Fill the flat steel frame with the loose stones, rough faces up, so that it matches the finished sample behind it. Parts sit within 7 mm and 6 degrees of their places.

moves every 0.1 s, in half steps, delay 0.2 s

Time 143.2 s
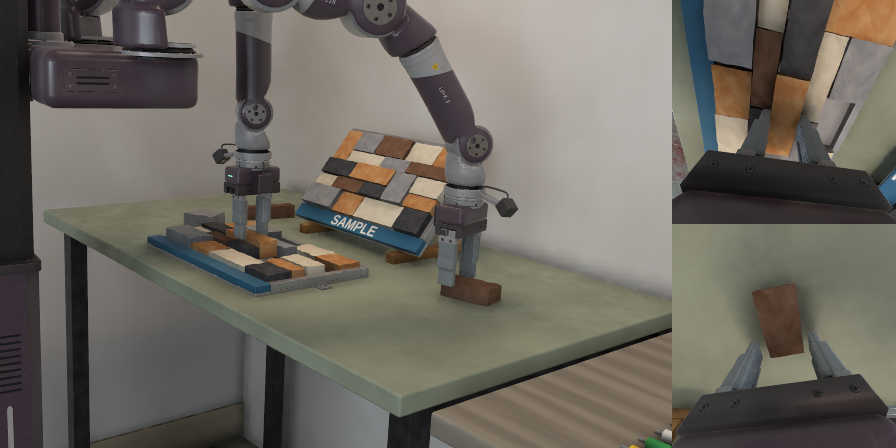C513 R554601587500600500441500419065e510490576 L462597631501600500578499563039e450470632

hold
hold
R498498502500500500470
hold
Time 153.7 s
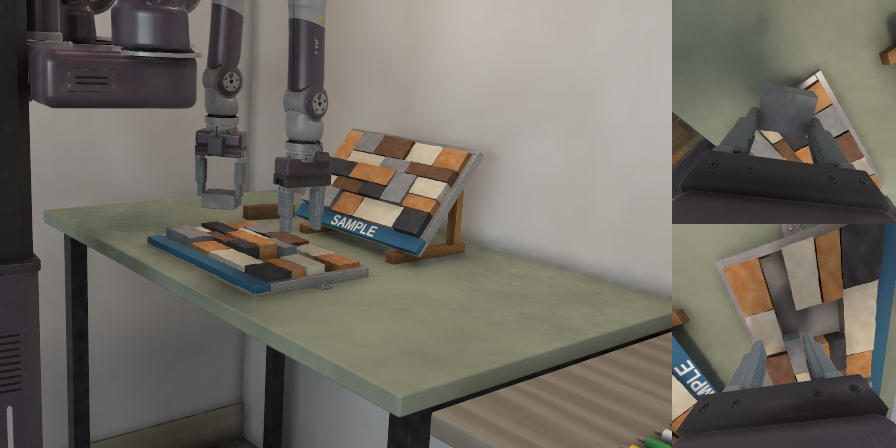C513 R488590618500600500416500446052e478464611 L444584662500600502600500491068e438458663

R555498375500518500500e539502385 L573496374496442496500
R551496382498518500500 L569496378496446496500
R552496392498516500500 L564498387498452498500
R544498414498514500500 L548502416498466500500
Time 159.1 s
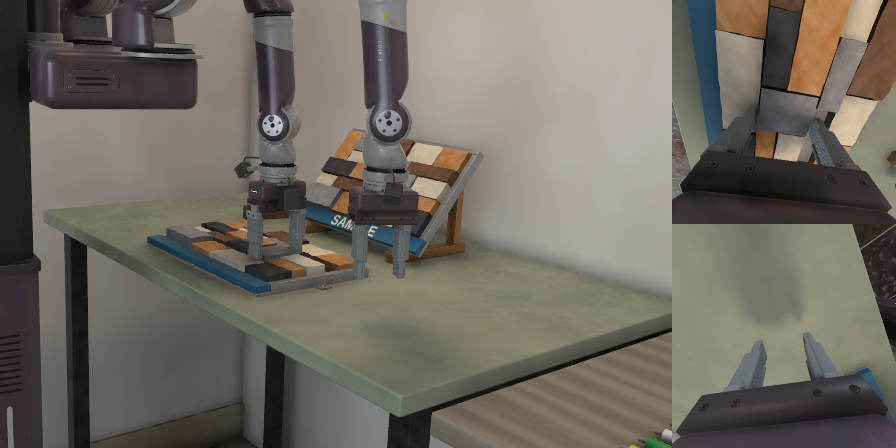C513 R519590549500600500404500474052e501465551 L475599608502600499578499562076e459474613

L491464569500484500500
L488474601500474500500
L487484619500464500500
L486492627500456502500
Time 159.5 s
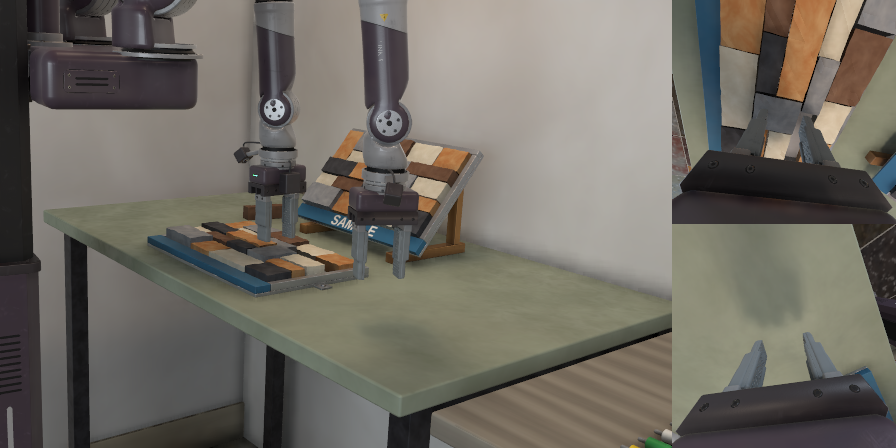C513 R519590549500600500404500474052e501465551 L474592616502600499574499567045e459466620

L482498628500452502500
L484498628500450500500
L482500630500446500500
L480502630500444500500
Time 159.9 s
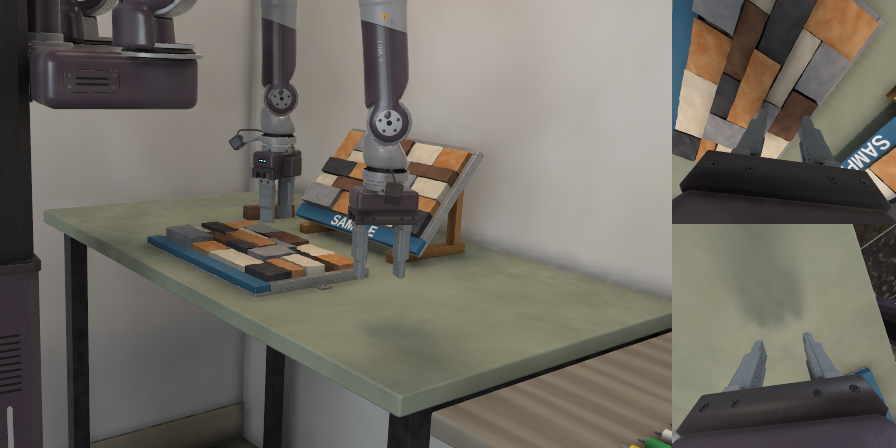C513 R519590549500600500404500474052e501465551 L472590643501600500550499587045e460464643

L480502630502444502500
L480500630502444502500
L484498632502446500500
L486500631502450500500
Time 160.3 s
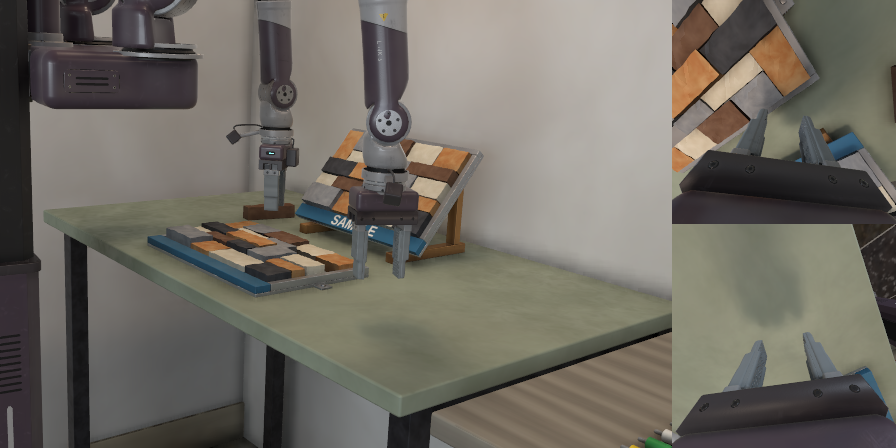C513 R519590549500600500404500474052e501465551 L470590671501600500510500599045e455465666

L486502631502452500500
L485506623502458500500
L487510611502468500500
L489514587502478500500
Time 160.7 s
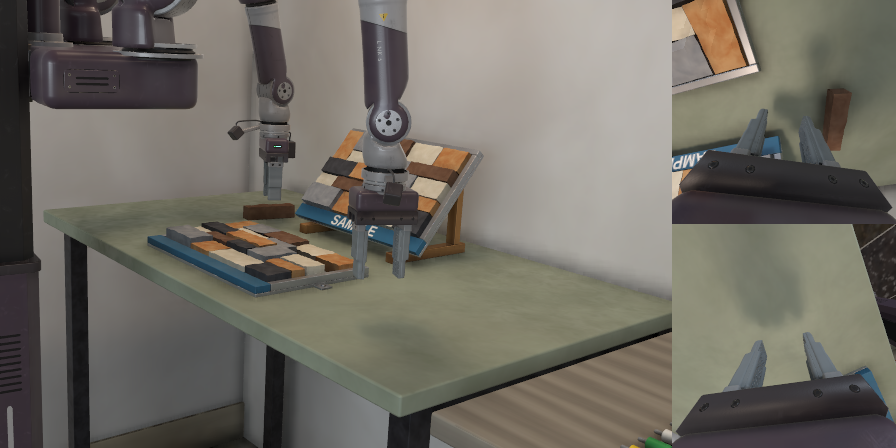C513 R519590549500600500404500474052e501465551 L467590699501600500472501596045e445468685

L492516559502486500500
L497512534502492500500
L497508516
hold
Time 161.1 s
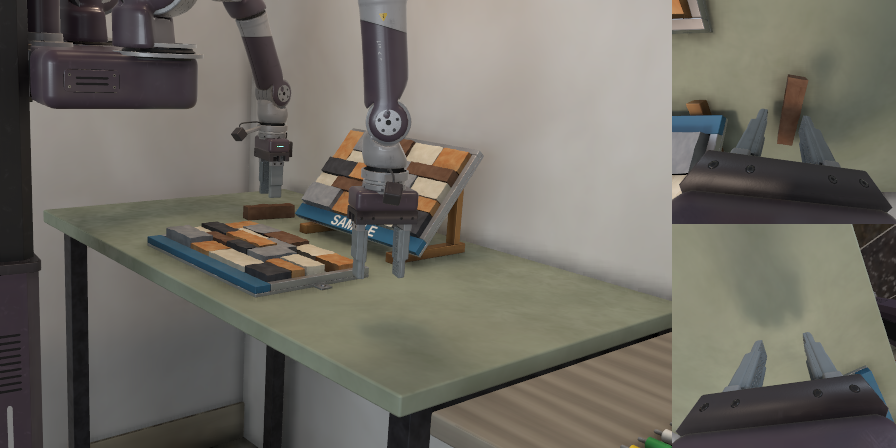C513 R519590550500600500404500474052e501465551 L465594719501600499454501589045e439476694

hold
hold
hold
hold
L500500498
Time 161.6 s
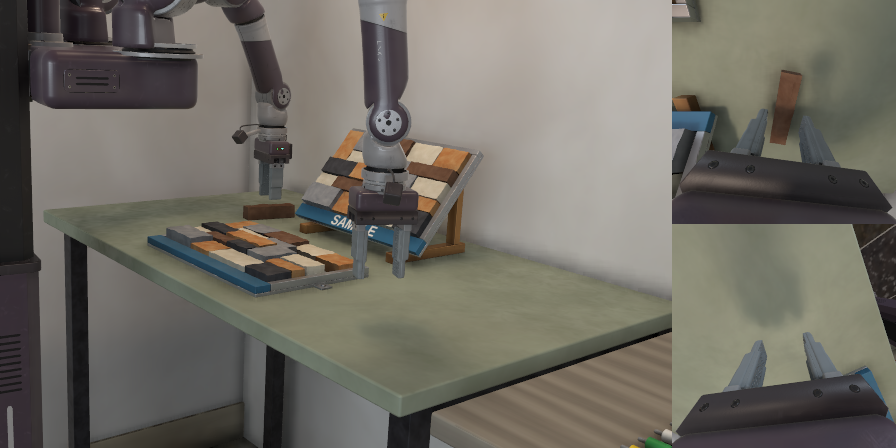C513 R519590549500600500404500474052e501465551 L465595721501600500453500588045e438478695

hold
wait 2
L498506498
L498514498
L500520500
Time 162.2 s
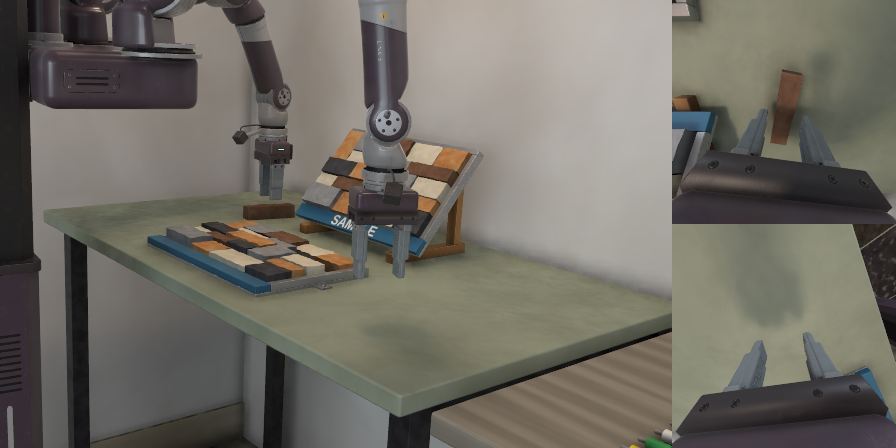C513 R519590549500600500404500474052e501465551 L465595721501600500453500588045e438478695

L500520500
L498514498
L498508498
hold
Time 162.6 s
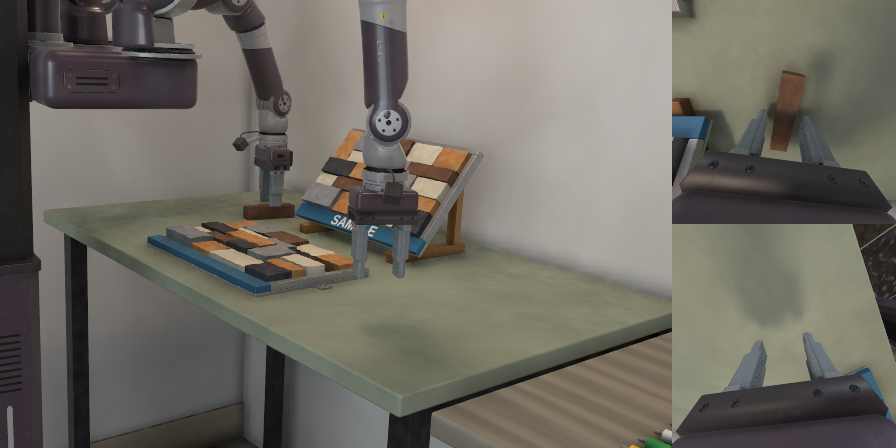C513 R519590549500600500404500474052e501465551 L465599721500600500453500588045e439483695

L498498500
L498498500500500500472
hold
hold
hold
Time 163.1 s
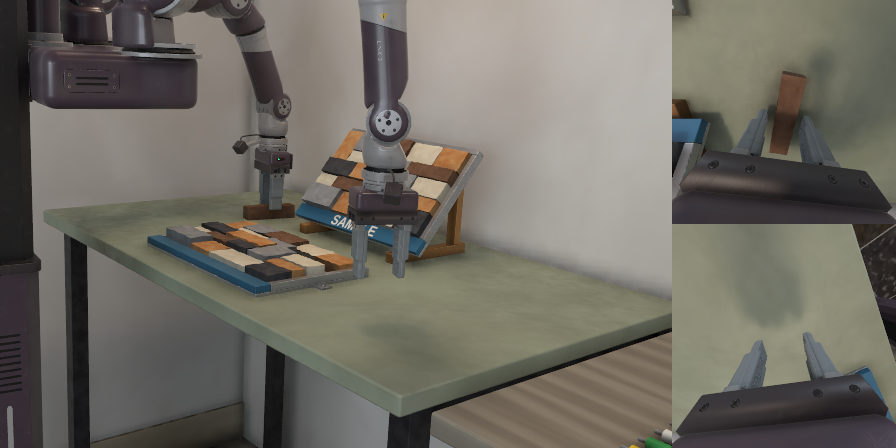C513 R519590549500600500404500474052e501465551 L465601721500600500453500588045e439484695

hold
hold
hold
hold
hold
